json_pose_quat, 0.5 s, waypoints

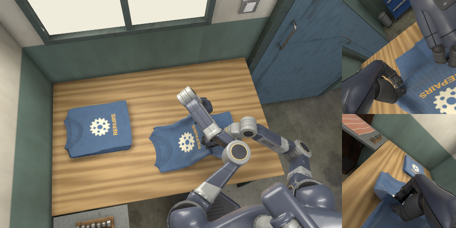R 383 31 176, 0 14 -99, 9 99 14, 4, tips 15 29 124, 21 48 125, 4 48 126, -13 48 122, -27 49 110. L 542 33 175, -1 14 -99, -9 99 14, 1, tips 17 -36 125, 20 -53 126, 6 -51 126, -12 -48 122, -27 -49 109. Base. Camera 103 273 1314, 38 -8 -92, -16 -99 2
{"right": {"position": [0.383, 0.031, 0.176], "rotation": [0.004, -0.043, -0.997, -0.070], "gripper": 0.004, "thumb": [0.015, 0.029, 0.124], "index": [0.021, 0.048, 0.125], "middle": [0.004, 0.048, 0.126], "ring": [-0.013, 0.048, 0.122], "little": [-0.027, 0.049, 0.110]}, "left": {"position": [0.542, 0.033, 0.175], "rotation": [0.001, -0.044, 0.996, 0.072], "gripper": 0.001, "thumb": [0.017, -0.036, 0.125], "index": [0.020, -0.053, 0.126], "middle": [0.006, -0.051, 0.126], "ring": [-0.012, -0.048, 0.122], "little": [-0.027, -0.049, 0.109]}, "base": [0.000, 0.000, 0.000]}

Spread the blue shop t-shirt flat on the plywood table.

{"right": {"position": [0.383, 0.031, 0.226], "rotation": [0.004, -0.043, -0.997, -0.069], "gripper": 0.000, "thumb": [0.020, 0.068, 0.106], "index": [0.018, 0.027, 0.114], "middle": [0.005, 0.037, 0.119], "little": [-0.027, 0.049, 0.109]}, "left": {"position": [0.542, 0.032, 0.225], "rotation": [0.000, -0.044, 0.996, 0.073], "gripper": 0.000, "thumb": [0.020, -0.075, 0.104], "index": [0.019, -0.032, 0.116], "middle": [0.005, -0.039, 0.119], "ring": [-0.013, -0.047, 0.121], "little": [-0.028, -0.050, 0.109]}}
